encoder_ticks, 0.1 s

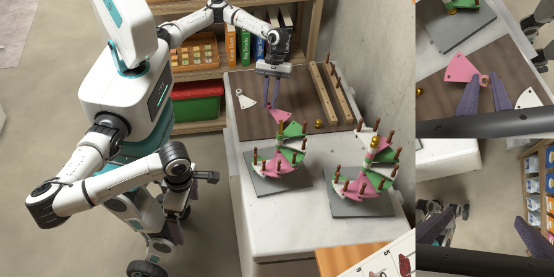R joints -7 112 29 114 -61 99 -147, 338 -380 254, 0 0 -100, 0 -100 0, 128. L joints 81 63 -79 97 -72 79 -59, 464 250 92, -1 -43 -90, -100 2 0, 23. Torso joints 360. Base. Camera 603 -910 1248, -21 62 -76, 96 26 -6
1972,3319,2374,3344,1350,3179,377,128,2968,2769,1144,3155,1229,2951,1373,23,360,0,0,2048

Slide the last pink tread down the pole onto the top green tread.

1972,3318,2374,3344,1350,3179,377,128,3009,2767,1156,3229,1188,2912,1634,14,360,0,0,2048
